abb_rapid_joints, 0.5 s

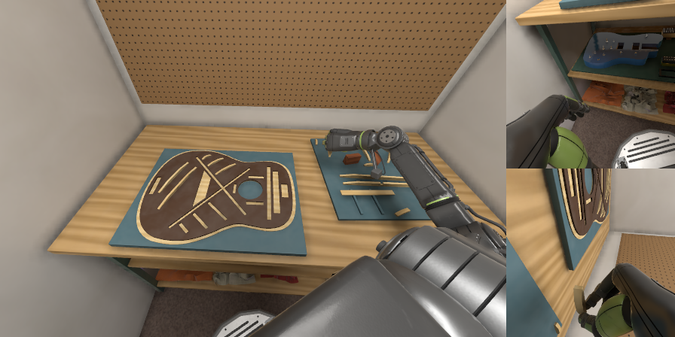R joints -16 56 33 91 91 -53 -103, 455 -569 972, 66 -39 -64, 50 87 0, 1, tips 15 32 124, 17 51 125, 6 44 64, -10 42 58, -21 41 53. L joints -60 8 14 135 38 -47 1, 146 221 773, -8 -38 -92, -98 -13 14, 96, tips 15 12 123, 21 -106 124, 4 -106 125, -13 -107 122, -28 -104 102. Torso joints 463. Base. Head -29 46. Camera 91 -38 1435, 61 -33 -72, -48 -88 0
T_ROB_R: MoveAbsJ [-15.8,56.4,32.7,91.0,91.4,-52.7,-103.3], vmax, fine, tool0;
T_ROB_R: g_MoveTo 0.9;
T_ROB_R: Set_thumb [15.0,31.9,124.4];
T_ROB_R: Set_index [16.6,51.1,125.4];
T_ROB_R: Set_middle [6.2,44.5,64.5];
T_ROB_R: Set_ring [-9.9,41.6,57.9];
T_ROB_R: Set_little [-21.4,40.9,52.7];
T_ROB_L: MoveAbsJ [-60.1,7.7,14.2,135.0,37.8,-47.0,1.1], vmax, fine, tool0;
T_ROB_L: g_MoveTo 96.0;
T_ROB_L: Set_thumb [15.0,12.0,123.1];
T_ROB_L: Set_index [21.1,-105.7,124.2];
T_ROB_L: Set_middle [4.0,-106.2,125.3];
T_ROB_L: Set_ring [-12.5,-106.9,121.6];
T_ROB_L: Set_little [-28.1,-104.4,102.2];
Set_torso [462.7];
Set_base [0.0,0.0,0.0];
Set_head [-28.6,45.7];

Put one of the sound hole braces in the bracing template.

T_ROB_R: MoveAbsJ [-15.7,56.5,32.5,91.1,91.2,-52.6,-103.0], vmax, fine, tool0;
T_ROB_R: g_MoveTo 0.0;
T_ROB_R: Set_thumb [16.5,40.9,121.9];
T_ROB_R: Set_index [17.1,47.6,123.4];
T_ROB_R: Set_middle [6.1,45.1,64.0];
T_ROB_R: Set_ring [-10.0,41.8,57.6];
T_ROB_R: Set_little [-20.5,39.9,53.2];
T_ROB_L: MoveAbsJ [-59.9,7.8,14.3,134.9,38.0,-47.0,1.1], vmax, fine, tool0;
Set_base [-39.1,-63.1,10.6];
Set_head [-28.5,45.7];
